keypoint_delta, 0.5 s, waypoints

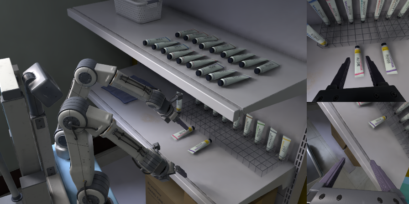R 77 973 967, 38 80 47, 92 -36 -13, 80. L 129 930 1259, 51 79 35, 57 0 -82, 48. Camera 1862, 0 54 84, 100 0 0

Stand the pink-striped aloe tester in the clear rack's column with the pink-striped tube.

R500500500 L513528510497500504504501494
